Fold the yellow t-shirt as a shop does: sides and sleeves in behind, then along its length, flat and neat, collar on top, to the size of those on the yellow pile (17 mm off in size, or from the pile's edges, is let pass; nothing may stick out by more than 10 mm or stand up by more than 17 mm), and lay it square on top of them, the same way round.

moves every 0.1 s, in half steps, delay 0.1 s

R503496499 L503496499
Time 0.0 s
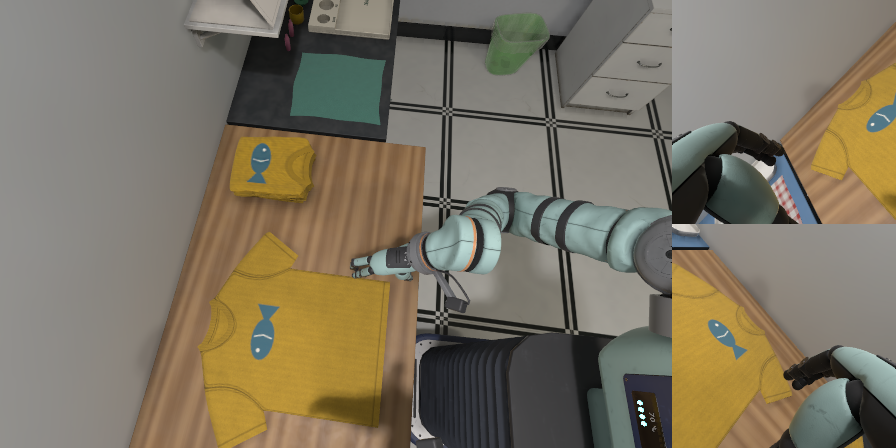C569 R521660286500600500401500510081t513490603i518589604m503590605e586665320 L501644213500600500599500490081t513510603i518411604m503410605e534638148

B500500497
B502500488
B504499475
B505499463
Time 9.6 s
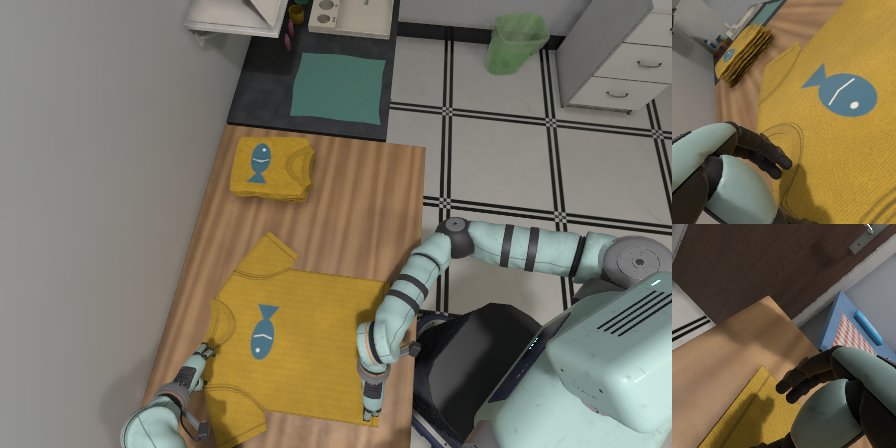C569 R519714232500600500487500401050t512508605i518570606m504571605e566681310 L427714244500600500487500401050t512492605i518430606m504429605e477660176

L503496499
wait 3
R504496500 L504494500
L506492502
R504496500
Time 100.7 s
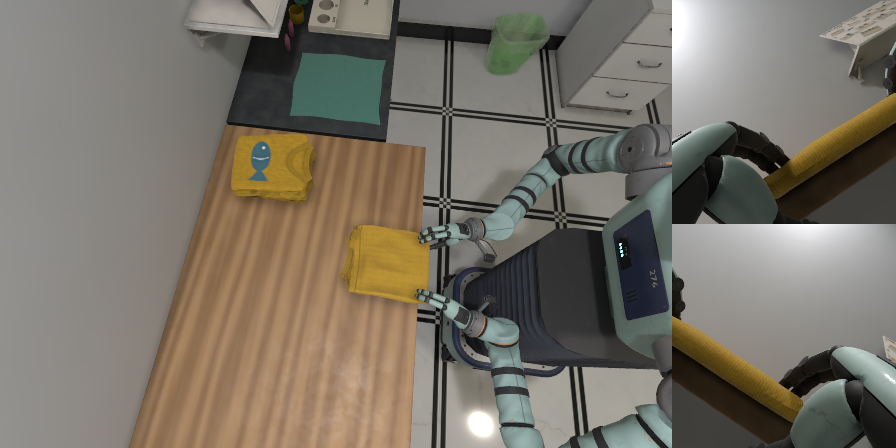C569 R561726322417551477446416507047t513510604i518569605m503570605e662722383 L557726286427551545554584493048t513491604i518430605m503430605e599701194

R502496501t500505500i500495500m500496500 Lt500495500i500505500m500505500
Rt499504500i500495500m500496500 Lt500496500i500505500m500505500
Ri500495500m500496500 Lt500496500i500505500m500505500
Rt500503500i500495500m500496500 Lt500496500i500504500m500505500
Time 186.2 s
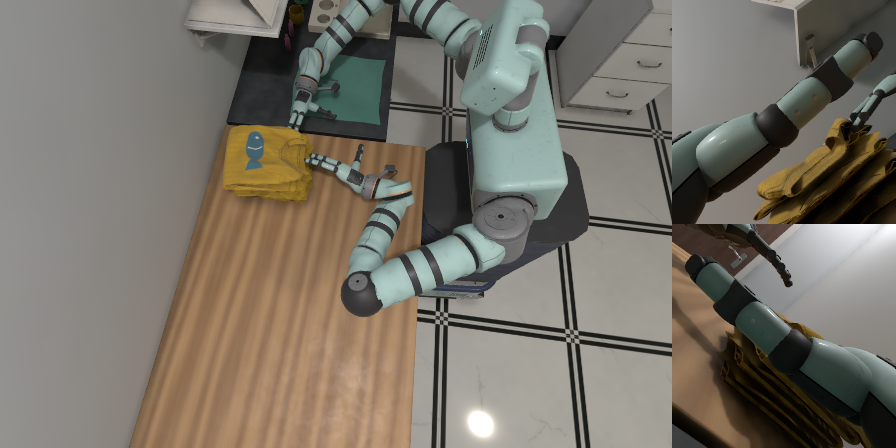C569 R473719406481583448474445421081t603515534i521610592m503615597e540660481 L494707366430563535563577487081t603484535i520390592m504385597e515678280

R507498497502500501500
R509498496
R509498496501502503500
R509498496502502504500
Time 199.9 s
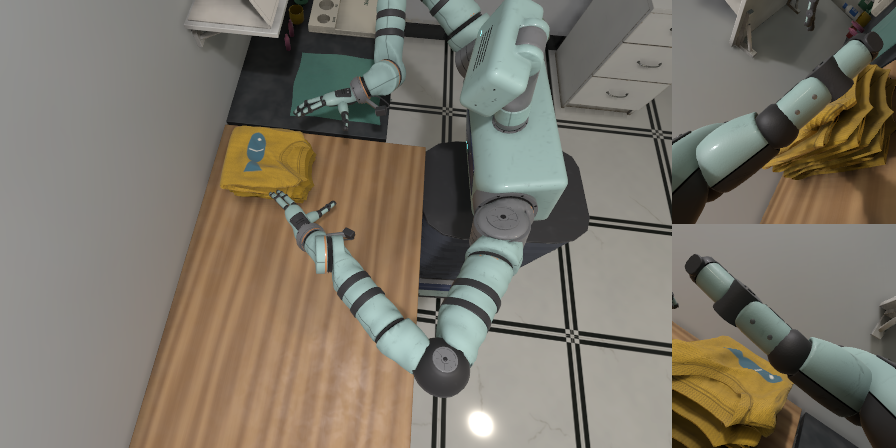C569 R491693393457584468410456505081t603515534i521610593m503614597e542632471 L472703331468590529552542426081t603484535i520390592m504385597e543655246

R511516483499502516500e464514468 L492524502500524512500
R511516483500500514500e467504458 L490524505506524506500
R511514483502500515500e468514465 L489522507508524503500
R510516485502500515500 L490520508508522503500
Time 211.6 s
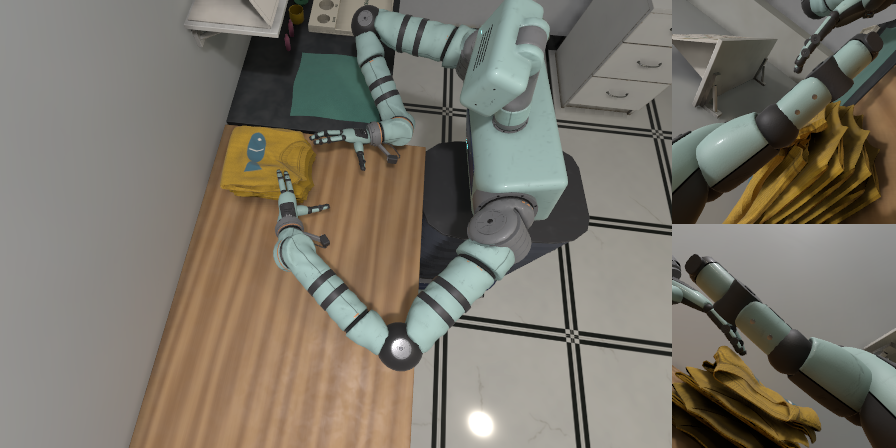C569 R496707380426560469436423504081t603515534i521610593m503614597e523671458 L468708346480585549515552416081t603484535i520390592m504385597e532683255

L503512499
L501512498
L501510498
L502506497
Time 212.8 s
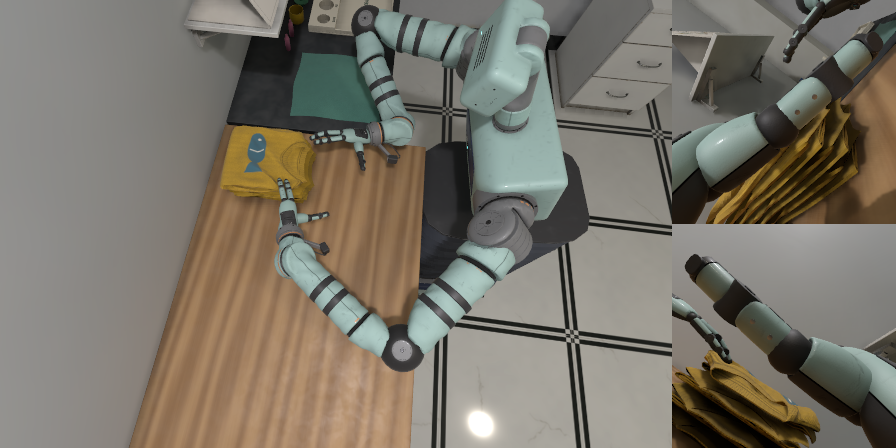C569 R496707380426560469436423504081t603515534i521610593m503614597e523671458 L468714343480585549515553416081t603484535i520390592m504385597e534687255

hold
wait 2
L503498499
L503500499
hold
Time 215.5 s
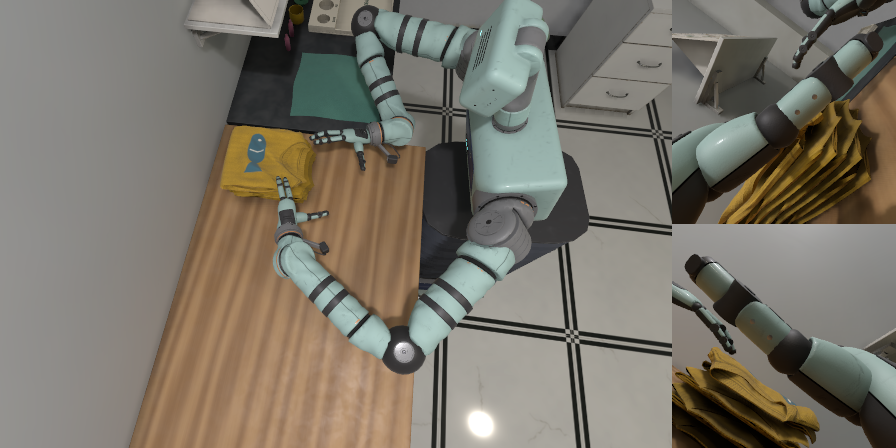C569 R496707380426560469436423503081t603515534i521610593m503614597e523671458 L468710342480585549515553416081t603484535i520390592m504385597e534684254

R499494516502486497500e518464535
R496492521503482495500e526458545
R494492525502478494500e535454553
R490492527503474492500e545450557
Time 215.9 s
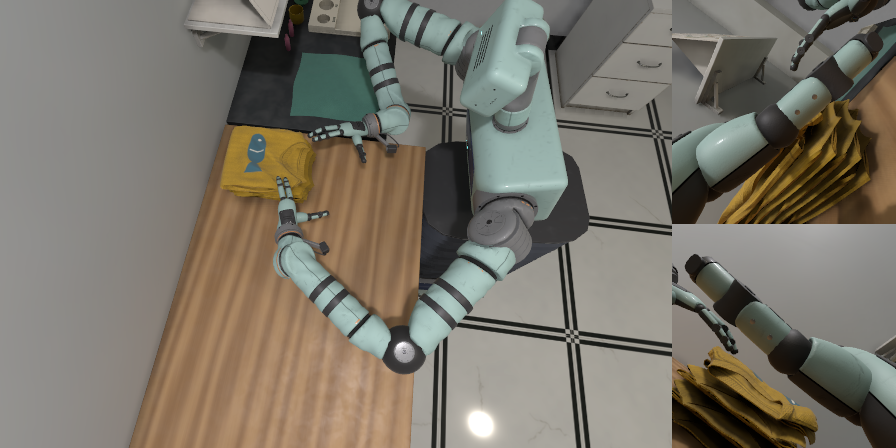C569 R495706383432562462434425495081t603515534i521610593m503614597e527664465 L468710342480585549515553416081t603484535i520390592m504385597e534684254

R489492529504472493500e551454558
R489492529504470493500e556466557
R487492527504470490500e557474552
R487494527504470490500e552486542
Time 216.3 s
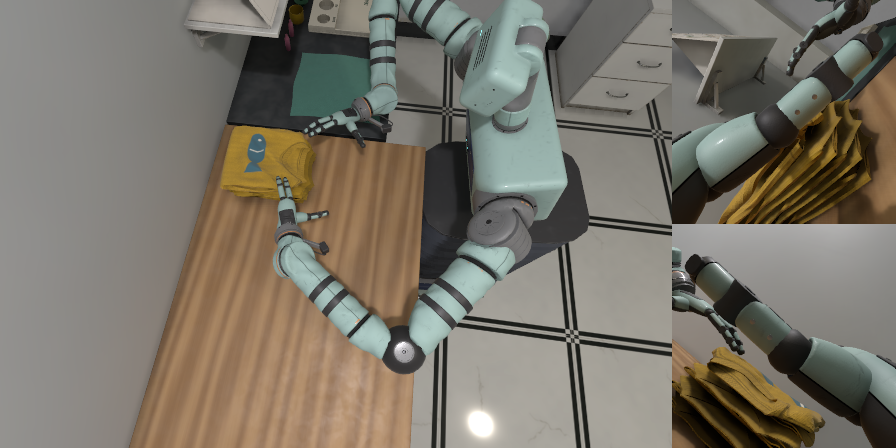C569 R493705389445567450434429478081t603515534i521610593m503614597e538655478 L468710342480585549515553416081t603484535i520390592m504385597e534684254

R487496525504470490500e546496539
R486496522505470492500e539508532
R486496522506472494500e528516523
R485496519507474497500e522524521
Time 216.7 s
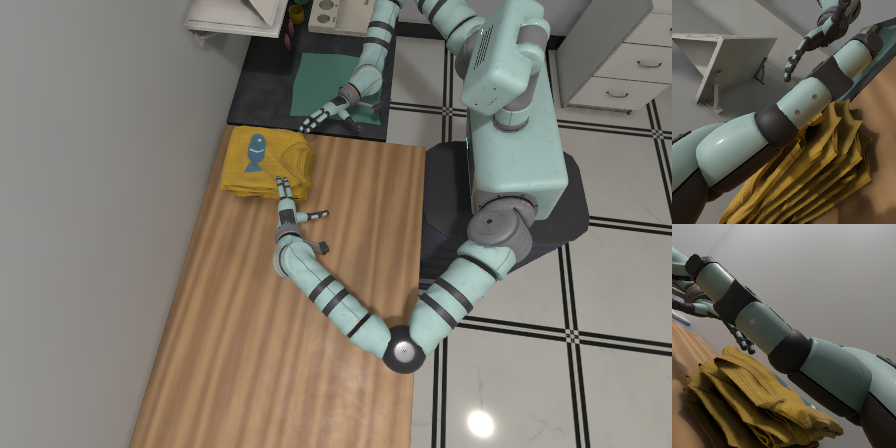C569 R489705395462572442437434459081t603515534i521610593m503614597e550654488 L468710342480585549515552416081t603484535i520390592m504385597e534684254

R485498516511478502500e515536517
R484498514513480506500e512550515
R487500509511482505500e514582516
R487502509511486505500e516624512
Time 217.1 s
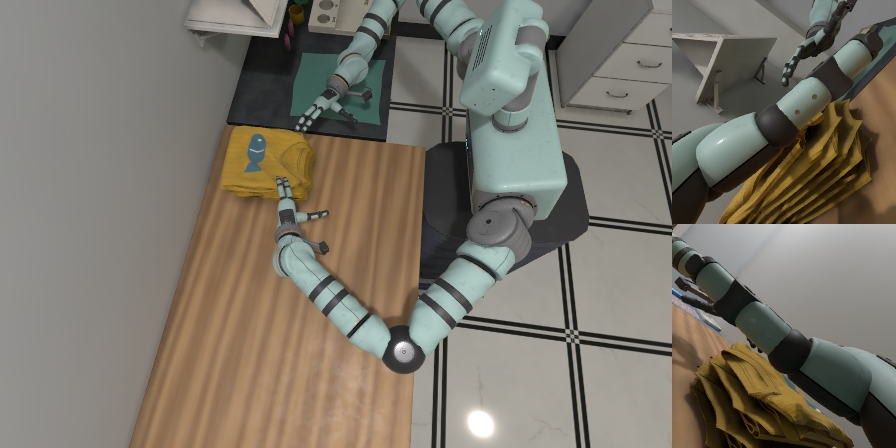C569 R486706398470577443446437443081t603515534i521610593m503614597e554665491 L468710342480585549515553416081t603484535i520390592m504385597e534684254

R482500517512488507500e517628503
R477500521512486507500
R479498515511482509500
R479502510512482510500
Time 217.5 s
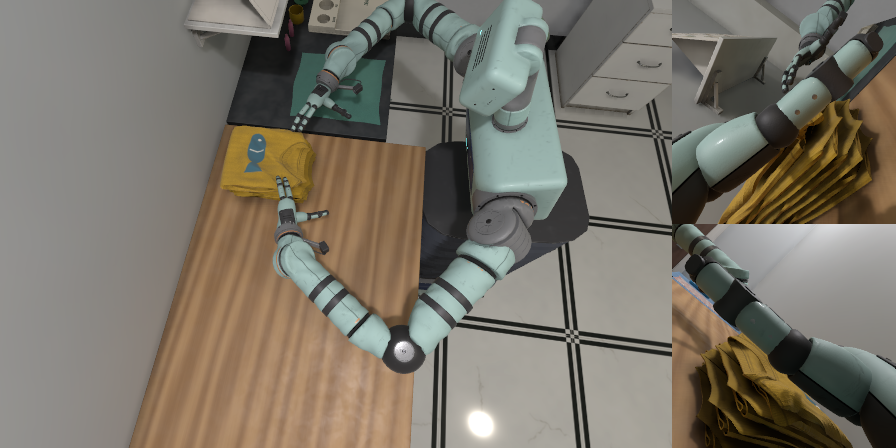C569 R482707402472580447455441434081t603515534i521610593m503614597e556683492 L468710342480585549515552416081t603484535i520390592m504385597e534684254

R479502510512484507500
R480502509510484506500
R484504506510486506500
R487502506508490505500
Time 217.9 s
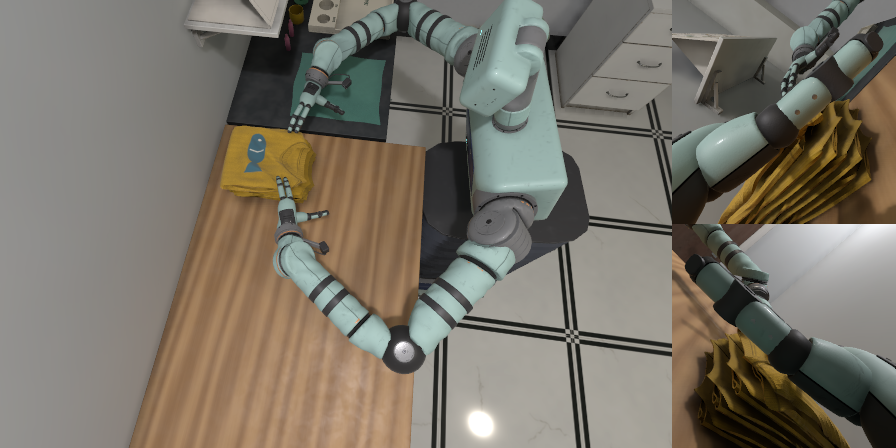C569 R477708404474583451467444424081t603515534i521610593m503614597e553688488 L468710342480585549515552416081t603484535i520390592m504385597e534684254

R488500504507492504500
R492498502505494503500
R497498501503496502500
hold
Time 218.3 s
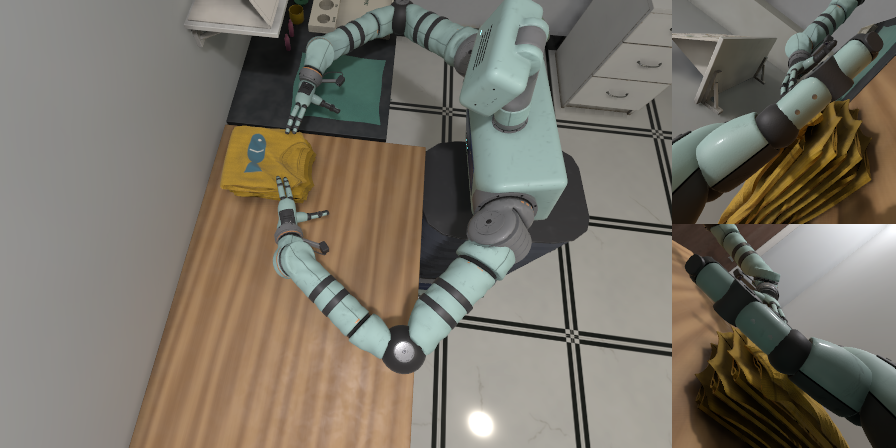C569 R474709405475585453474447419081t603515534i521610593m503614597e550688486 L468710342480585549515552416081t603484535i520390592m504385597e534684254

R502498501
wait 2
R501500498 L502500501
R501504498 L502502501
R501508498 L502504501
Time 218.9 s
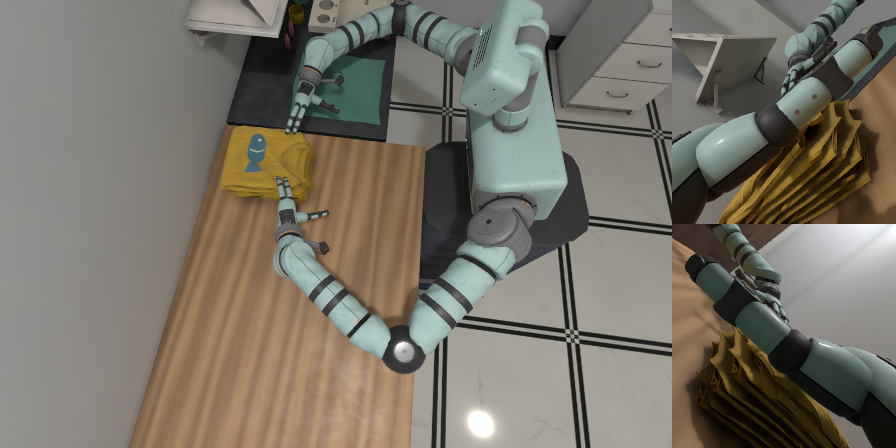C569 R474709405475585453474447419081t603515534i521610593m503614597e549688486 L468710342480585549515552416081t603484535i520390592m504385597e534684254

R501510498 L501506503
R501510498 L499508502
R501510498 L500510500
R501510498 L503508499
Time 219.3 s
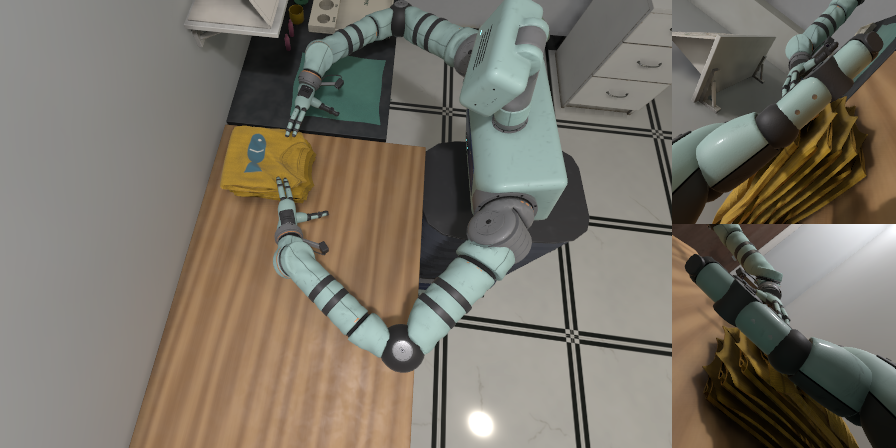C569 R474712405475585453474447419081t603515534i521610593m503614597e549690485 L467713343480585549515553416081t603484535i520390592m504385597e534686254

R501508498 L504506500
R504506498 L504504500
R506506499 L504504500
hold
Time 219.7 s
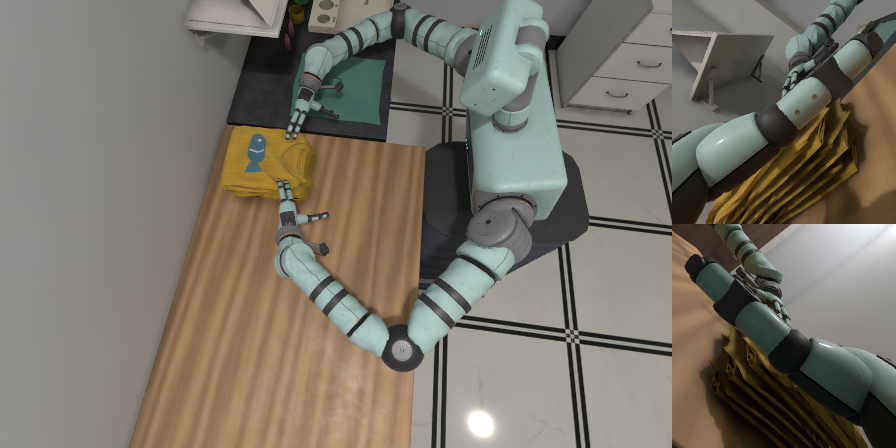C569 R474715405475585453474447419081t603515534i521610593m503614597e549691485 L468714343480585549515553416081t603484535i520390592m504385597e534687254

R506498499 L506498499
R507496500 L507496500
R507496500 L507498500
R507496500 L507498500
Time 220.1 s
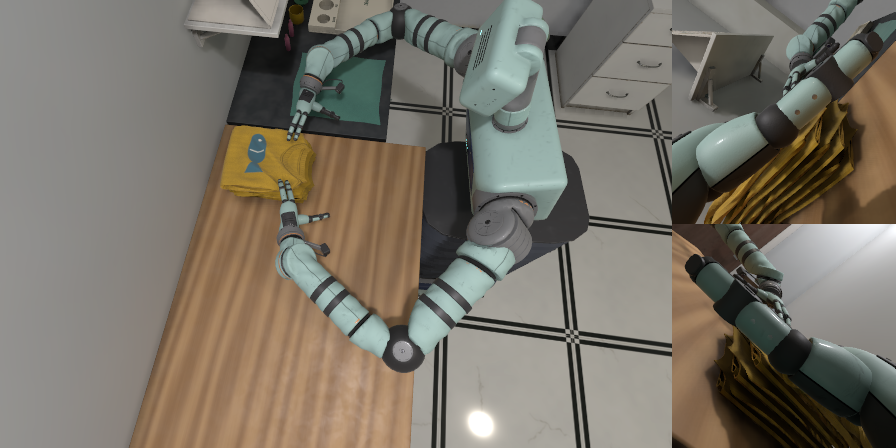C569 R475715405475585453474448419081t603515534i521610593m503614597e550691486 L468715342480584550515553416081t603484535i520390592m503385597e534687254

R507498500 L507496500
R507498500 L507496500
R507496500 L507496500
R507496500
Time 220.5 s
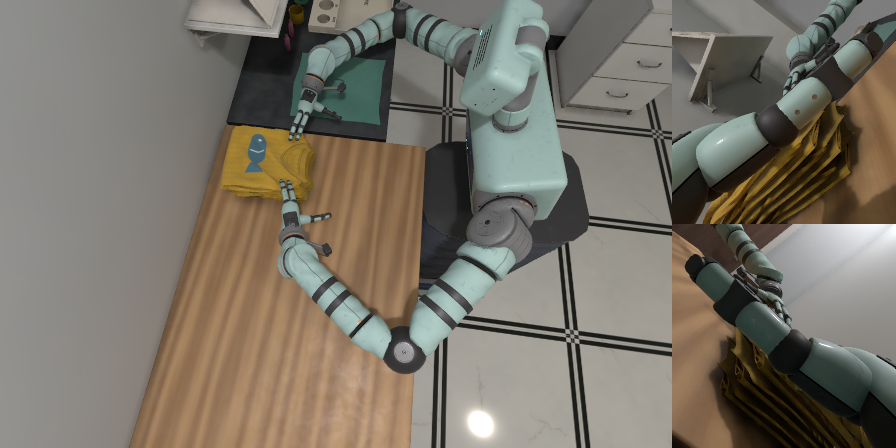C569 R476715405475585453474447419081t603515534i521610593m503614597e551691486 L470715342480585549515553416081t603484535i520390592m503385597e535686253

R507496500 L504498500
L504498500
L506496499
R503498499
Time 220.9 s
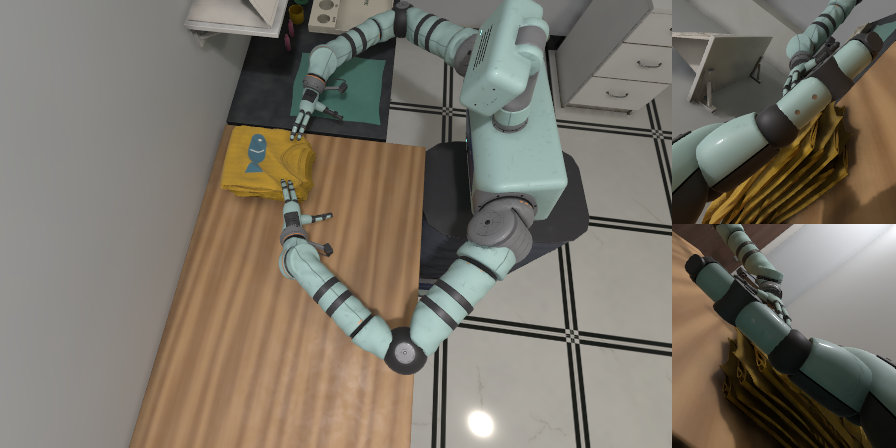C569 R477715405475585453474447419081t603515534i521610593m503614597e551691486 L470715342480585549515553416081t603484535i520390592m503385597e535686253

hold
hold
R503496499
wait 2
R503498499 L502498501
R503500499 L502500501
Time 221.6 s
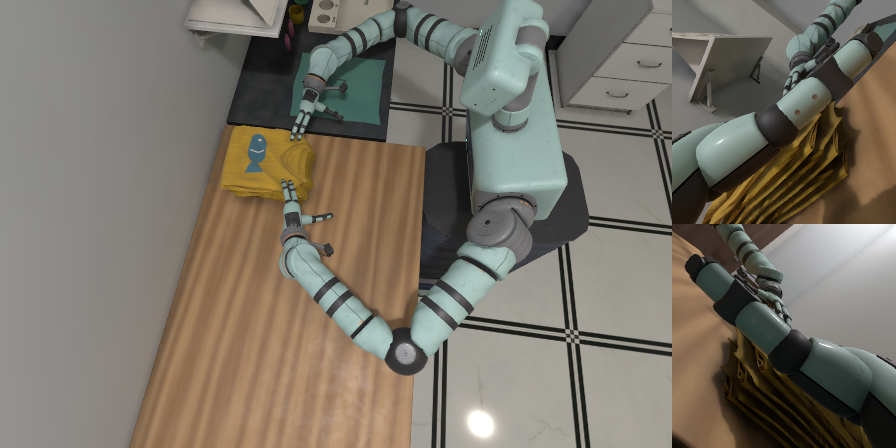C569 R477715405475585453474447419081t603515534i521610593m503614597e551691486 L470715342480585549515553416081t603484535i520390592m503385597e535686253

R503502499 L503502499
R502504501 L503502499
R502502501
R503500499
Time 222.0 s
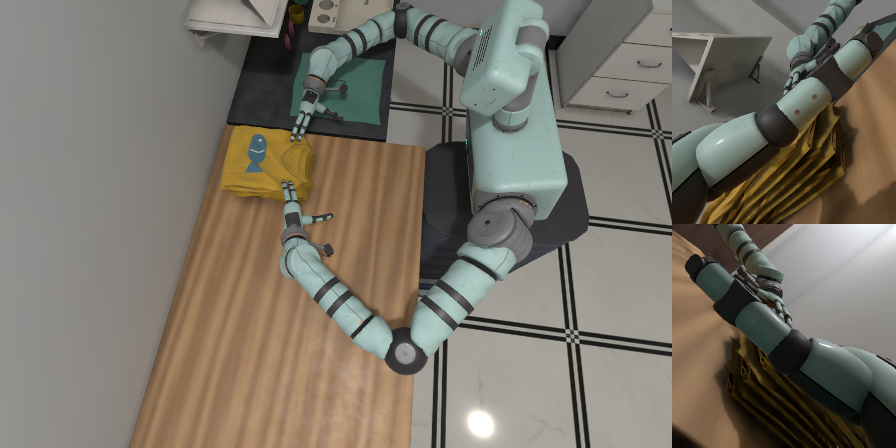C569 R477717405475585453474447419081t603515534i521610593m503615597e552692486 L470716342480584550515553416081t603484535i520390592m503384597e535687253

L503500499
L504500500
R504498500 L504498500
R507498500 L504498500
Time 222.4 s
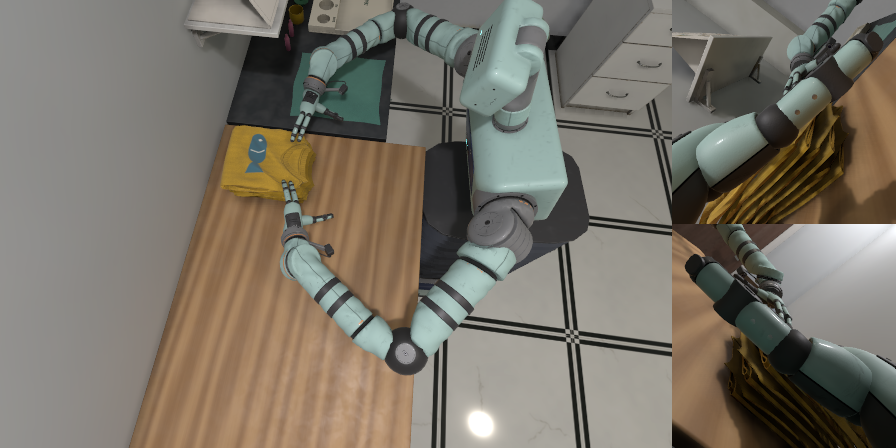C569 R477717405475585453474447419081t603515534i521610593m503615597e552692486 L471716342480584550515553416081t603484535i520390592m503384597e536687253

R507498500 L507498500
R507496500 L507498500
R507496500 L507496500
R506498499
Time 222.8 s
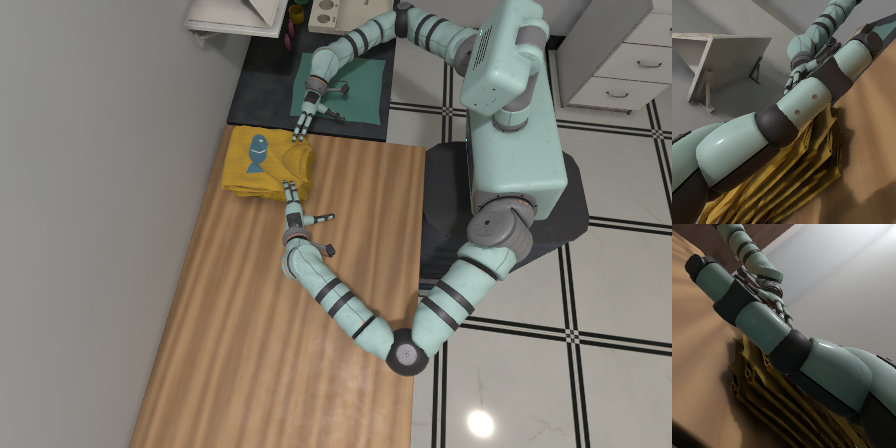C569 R478717405475585453474447419081t603515534i521610593m503615597e552692487 L472716342480584550515553416081t603484535i520390592m503384597e536687252

R506496499 L504498500
R506496499 L504498500
hold
hold
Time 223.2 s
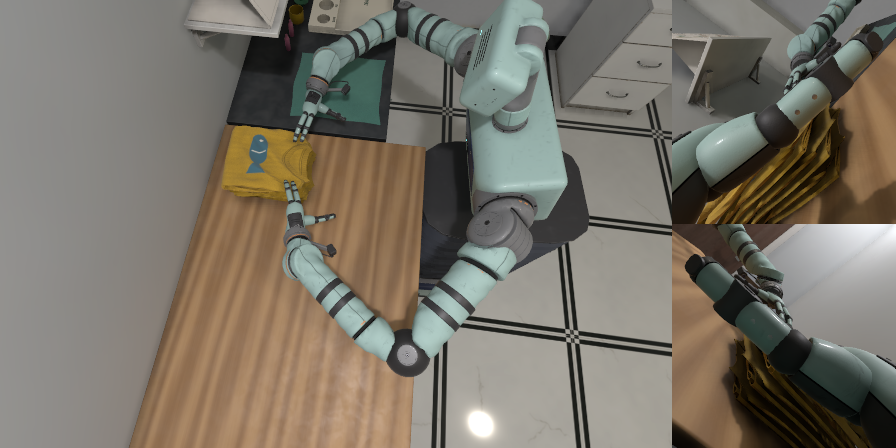C569 R479717404475585453474447419081t603515534i521610593m503615597e553691487 L472716342480584550515553416081t603484535i520390592m503384597e536687252

hold
R503494499 L503494499
R503492499 L503492499
R503488499 L503488499
R503484499 L503486499
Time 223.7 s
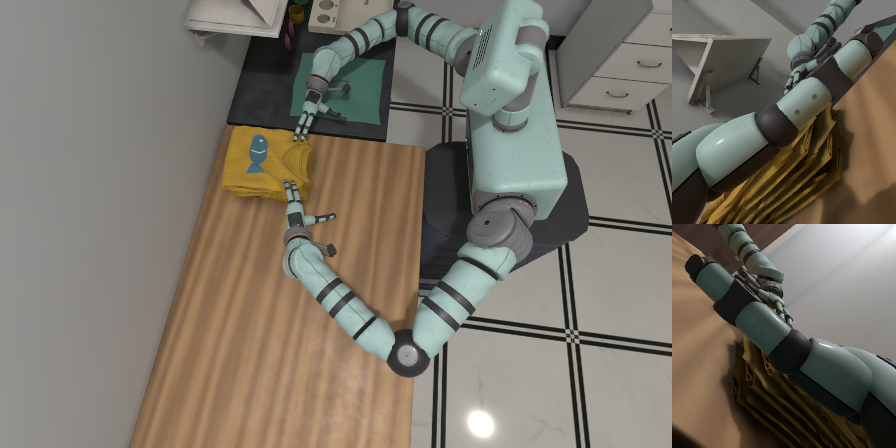C569 R479716404475585453474447419081t603515534i521610593m503615597e553691487 L472715342480585549515553416081t603484535i520390592m503384597e536686252

R502482501 L502484501
R502482501 L502484501
R503484499 L503486499
R500484500 L503486499
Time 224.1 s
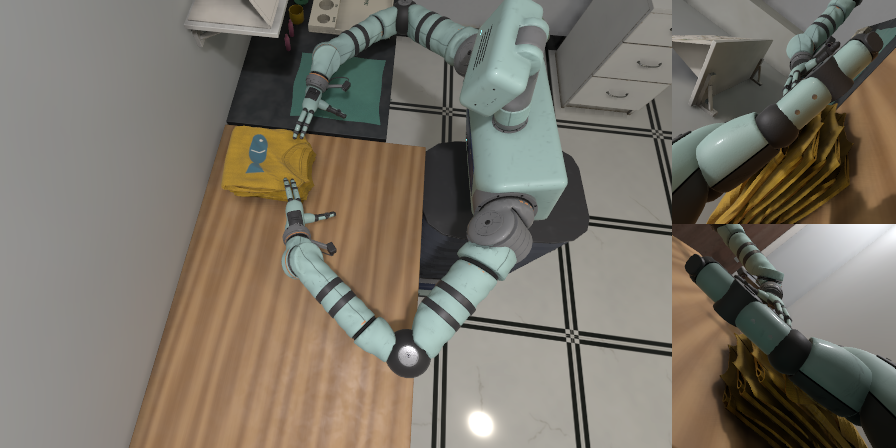C569 R479713404475585453474448419081t603515534i521610593m503614597e552689488 L472712342480585549515552416081t603484535i520390592m503385597e536685252

R499484502 L499486497
R497486505 L496486495e493492503
R492486509 L493488493
R490486512 L489490491
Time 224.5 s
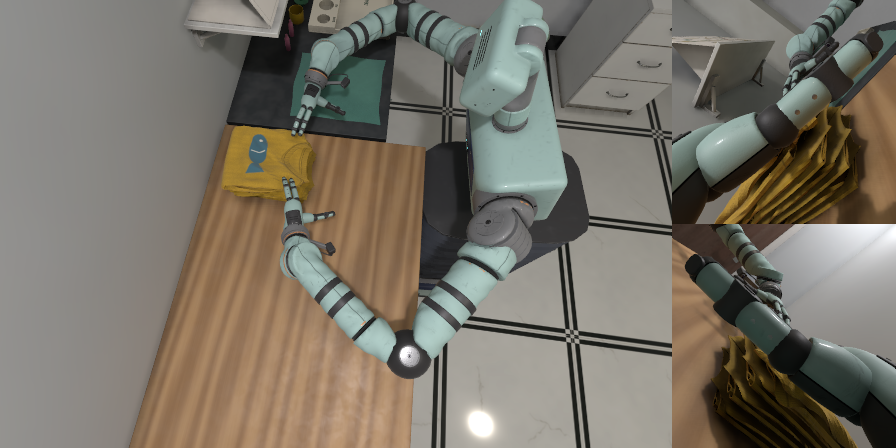C569 R478710405475585453474448419081t603515534i521610593m503614597e552688488 L471710341480585549515552416081t603484535i520390592m504385597e536683252

R489486514 L486490489
R490488512 L488490490
R492490509 L491492492
R494494506 L494494494
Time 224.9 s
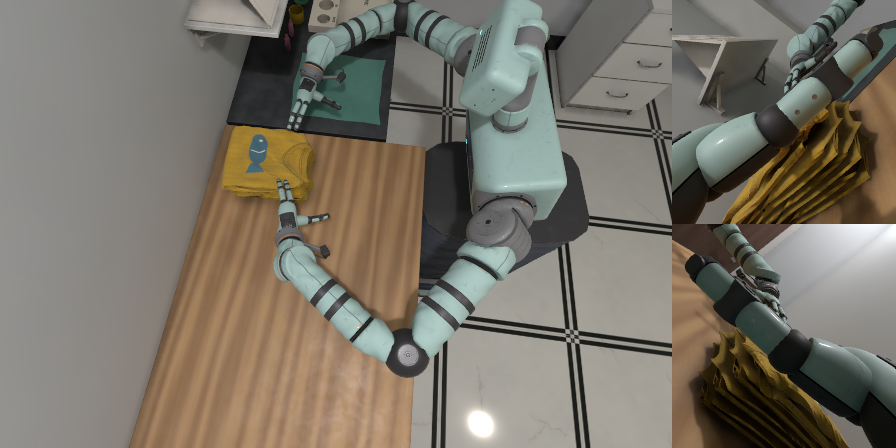C569 R475708408475585453474447419081t603515534i521610593m503614597e551687488 L468709339480585549515552416081t603484535i520390592m504385597e535683252

R498496503
hold
R502496501
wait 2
R502498501 L506496502501498498500
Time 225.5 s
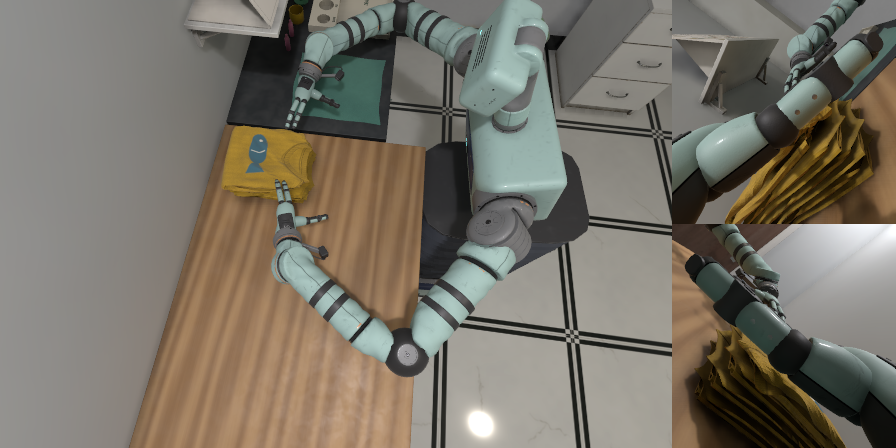C569 R474708409475585453474447419081t603515534i521610593m503614597e551687487 L467708339480585549515552416081t603484535i520390592m504385597e535683252

R498498503 L510494504504496498500
R496496507 L515492507507494497500
R493496507 L520490510508492495500
R492498509 L523490512508488495500
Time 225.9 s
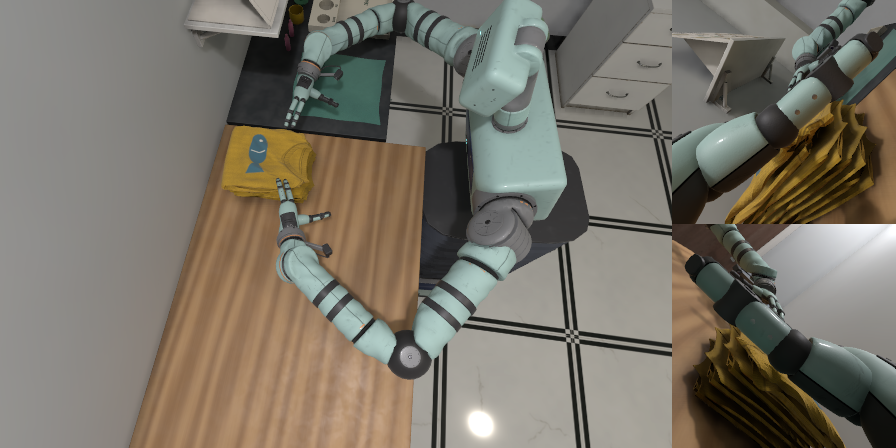C569 R473708410475585453474447419081t603515534i521610593m503614597e551687487 L469708340480583552519555419081t603484535i520390592m504385597e536683251

R491498511 L525490516509486494500
R488498511501500498500 L529488518510486492500
R488498511 L529488521511486490500
R485500512498500499500 L528490523513484491500
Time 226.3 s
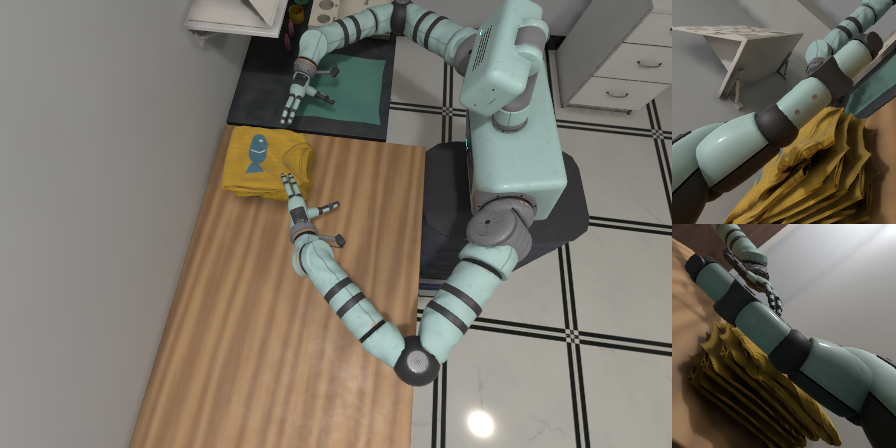C569 R470708412476585453473448419081t603515534i521610593m503614597e549687486 L475706344479581555531559425081t603484535i520390592m504385597e539680248

R485500512 L529490525513484491500
R486500510 L529492525513484491500
R486498510500500500500 L528492527513486491500
R485500509 L527490529514486490500
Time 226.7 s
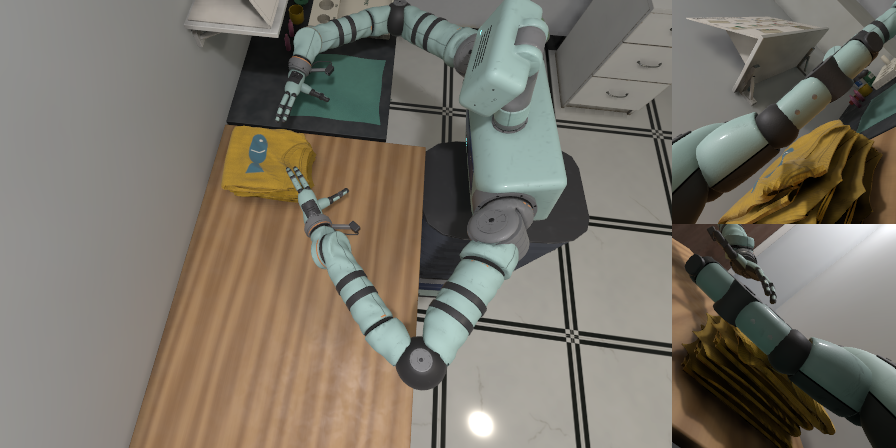C569 R466709415477585452473447419081t603515534i521610593m503614597e547688484 L481704350477576560545563437081t603484535i520390592m504385597e538668248

R485502509501498498500 L524492529512484489500
R486502508 L522496528510482492500
R485500505 L522498528509482496500
R485500505 L523498531507480500500
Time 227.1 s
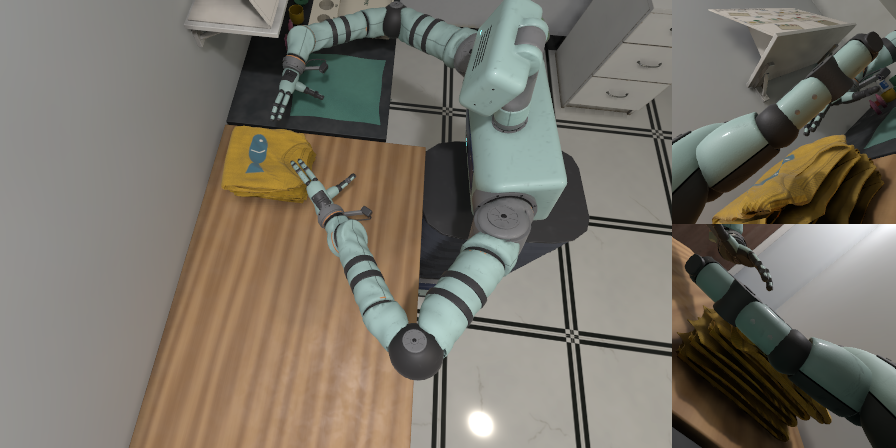C569 R463710417478585452474448419081t603515534i521610593m503614597e545688483 L485703356474573564555565448081t603484535i520390592m504385597e535658252

R485500505 L522498533505478503500
R483502504 L521500534503478507500
R485504502 L521500534503478507500
R485504502 L520500536504478505500
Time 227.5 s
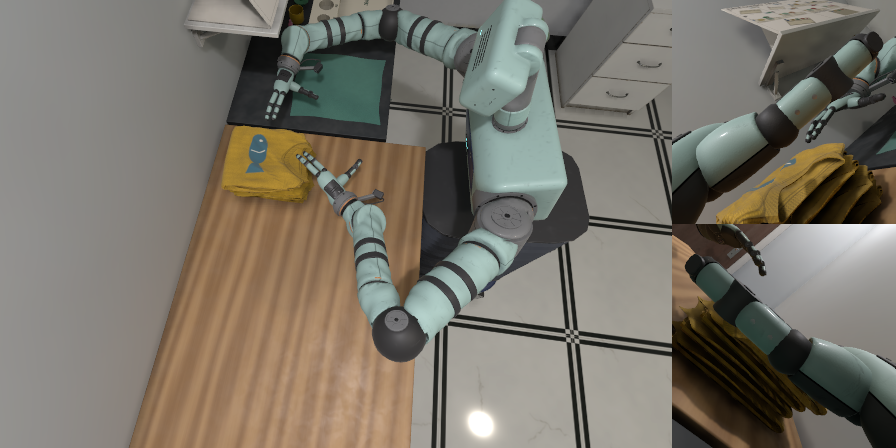C569 R458711418478585452474448419081t603515534i521610593m503614597e542689479 L490704364461569560561569461081t603484535i520390592m504385597e526657262

R485504502 L519498538504478505500
R485504502 L519500538504476505500
R485506502 L518500540504476505500
R485506502 L519500541503478507500
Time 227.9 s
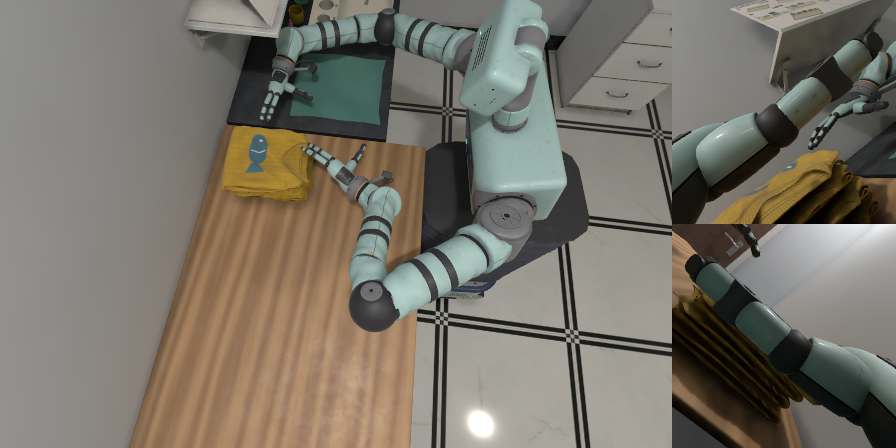C569 R455713419478585452473448419081t603515534i521610593m503614597e539689477 L493704371450567555564571473081t603484535i520390592m504385597e518661272

R485506502 L517502541503478507500
R485506502 L515504540504478505500
R487506501 L514502537504480505500
R490504501 L513502532504482505500
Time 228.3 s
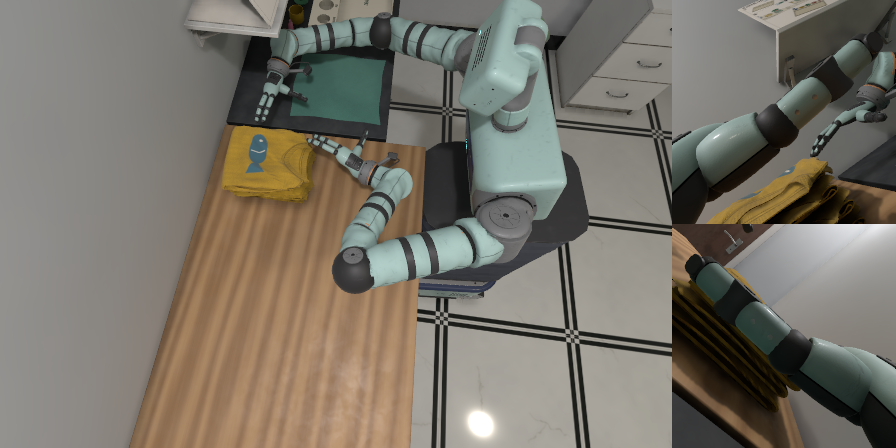C569 R450715419478585452474448419081t603515534i521610593m503614597e536690473 L496705381438563547565575486081t603484535i520390592m504385597e509670294

R491504499 L511502528502484504500
R492504497 L508502524502486504500
R494502498 L506502520503490502500
R496500500 L506500516502492501500
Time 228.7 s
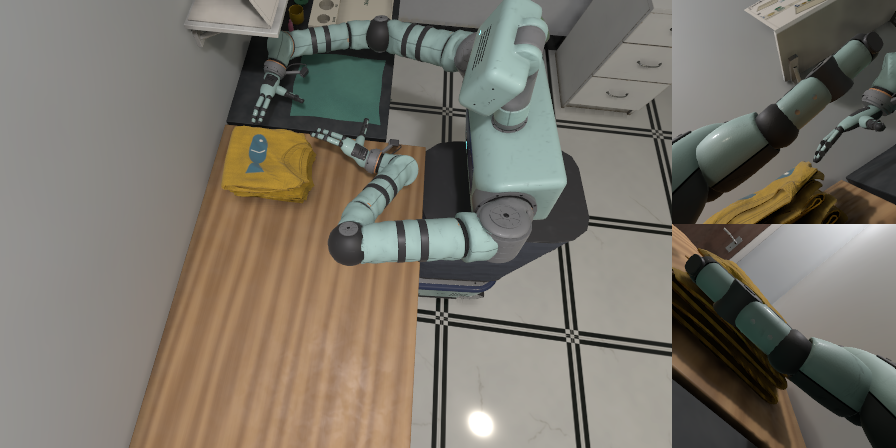C569 R448717420478585452474448419081t603515534i521610593m503614597e534690470 L497706387432560542564577494081t603484535i520390592m504385597e508673307

R497498498 L507500511
L507498504500498500500
L504498498500498500500
R504496498
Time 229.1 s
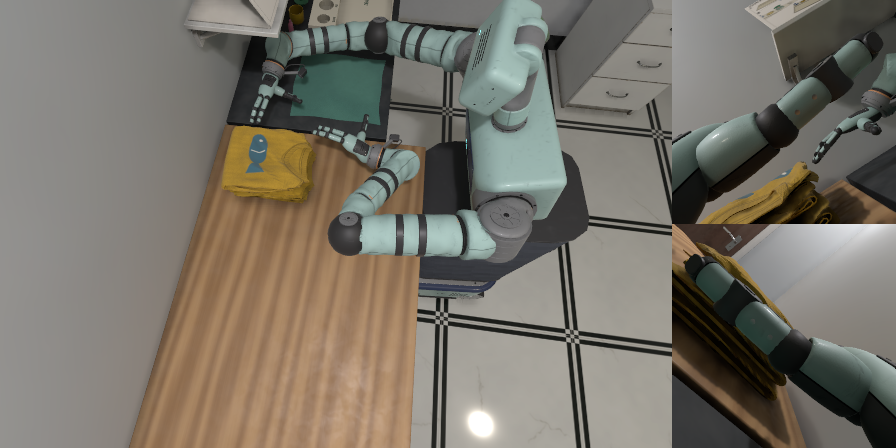C569 R447717420478585452474448419081t603515534i521610593m503614597e533690469 L498707389431560540564577496081t603484535i520390592m504385597e508673310

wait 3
L502496497
R505494496 L503496495
hold
hold
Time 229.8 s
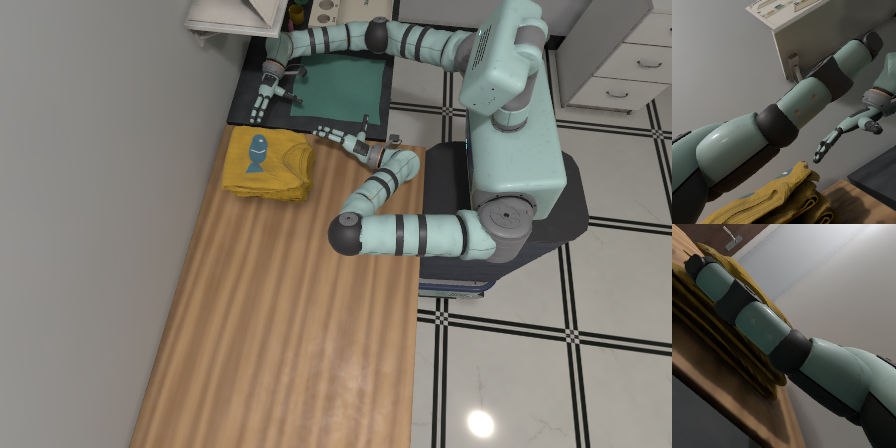C569 R448717420478585452474448419081t603515534i521610593m503614597e533690470 L498707388431560540564577496081t603484535i520390592m504385597e508673310

hold
R500498496
R499498494
R498496492
R496498491
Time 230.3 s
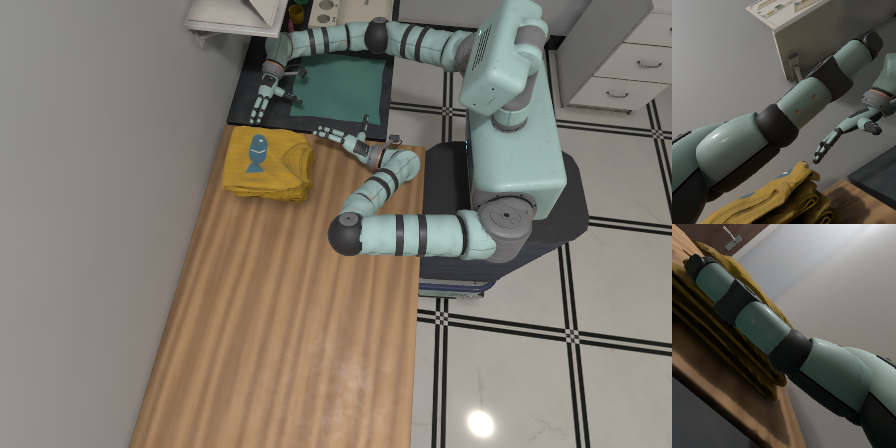C569 R447717419478585452473448419081t603515534i521610593m503614597e533690469 L498707388431560540564577496081t603484535i520390592m504385597e508673310

R496498491
R498498489
R498498489
R499496490
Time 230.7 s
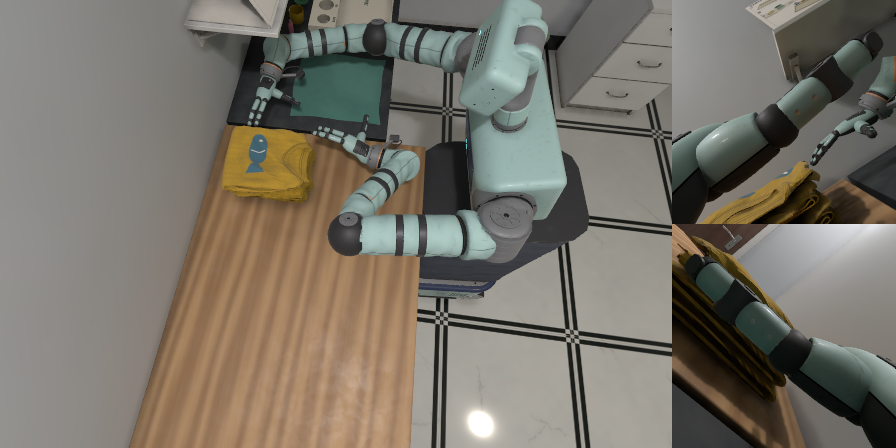C569 R446717418478585452474448419081t603515534i521610593m503614597e531690467 L498707388431560540564577496081t603484535i520390592m504385597e508673310

R502496489
R503496488
R503496488
R502496489
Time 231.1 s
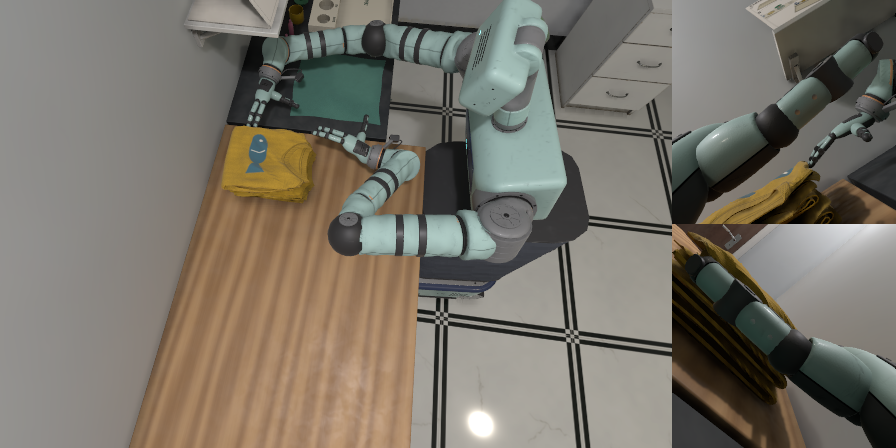C569 R445718416478585452474448419081t603515534i521610593m503614597e531690466 L498707388431560540564577496081t603484535i520390592m504385597e508673310

R504496490
R504496490
R504496490
R502496489
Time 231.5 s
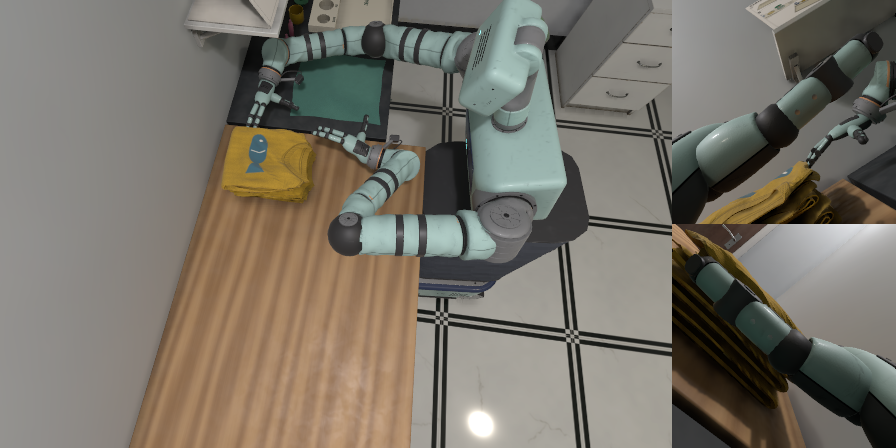C569 R445718414478585452473448419081t603515534i521610593m503614597e530690465 L498707388431560540564577496081t603484535i520390592m504385597e508673310

R504496490
R504496493
R503496495
hold
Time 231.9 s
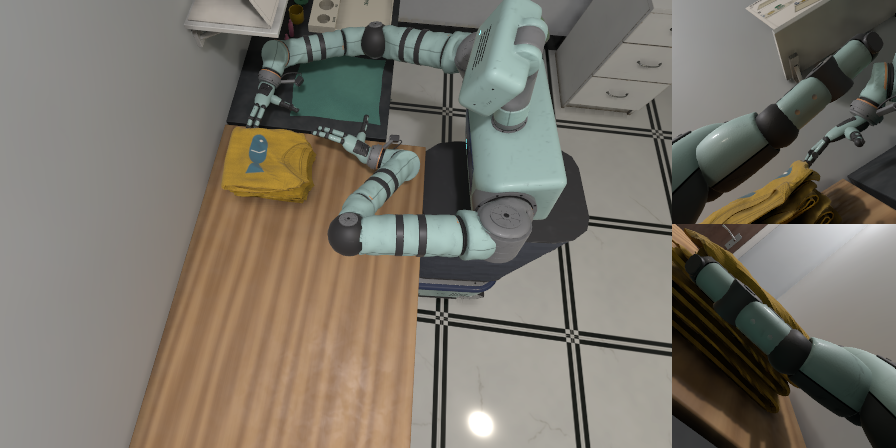C569 R445718412478585452474448419081t603515534i521610593m503614597e530690465 L498707388431560540564577496081t603484535i520390592m504385597e508673310

hold
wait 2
R503496499
R503496502
R505496503
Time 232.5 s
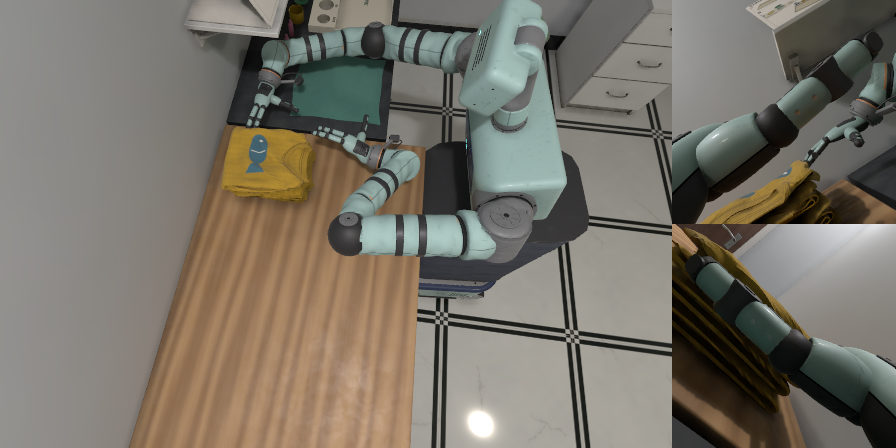C569 R445718412478585452473448419081t603515534i521610593m503614597e530690465 L498707388431560540564577496081t603484535i520390592m504385597e508673310

R504494505
R505492508
R504492509
R504492509
